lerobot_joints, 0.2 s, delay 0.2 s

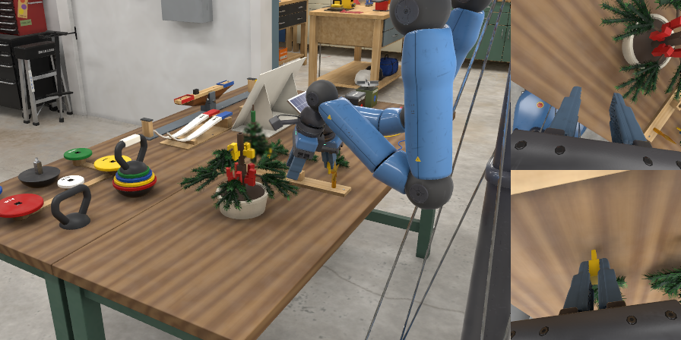R joints 5 11 78 -20 -87 84, 501 -331 39, 1 -34 -94, 100 3 0, 13. L joints -10 -15 140 0 -102 -138, 382 162 223, 37 -7 -93, 49 -84 25, 40. Torso joints 778. Base. Camera -234 1297 763, 50 -77 -39, -84 -54 -1
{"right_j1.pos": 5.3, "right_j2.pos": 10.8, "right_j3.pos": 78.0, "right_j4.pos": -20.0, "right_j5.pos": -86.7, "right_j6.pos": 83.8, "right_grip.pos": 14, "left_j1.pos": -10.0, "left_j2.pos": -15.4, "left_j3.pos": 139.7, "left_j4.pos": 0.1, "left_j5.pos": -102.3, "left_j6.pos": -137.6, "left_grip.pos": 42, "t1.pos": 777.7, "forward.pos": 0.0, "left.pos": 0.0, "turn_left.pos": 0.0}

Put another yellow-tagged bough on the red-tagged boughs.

{"right_j1.pos": 3.6, "right_j2.pos": 9.1, "right_j3.pos": 87.8, "right_j4.pos": -21.0, "right_j5.pos": -93.0, "right_j6.pos": 81.7, "right_grip.pos": 0, "left_j1.pos": -9.9, "left_j2.pos": -15.5, "left_j3.pos": 139.7, "left_j4.pos": 0.1, "left_j5.pos": -102.3, "left_j6.pos": -137.7, "left_grip.pos": 42, "t1.pos": 777.7, "forward.pos": 0.1, "left.pos": 0.1, "turn_left.pos": 0.0}
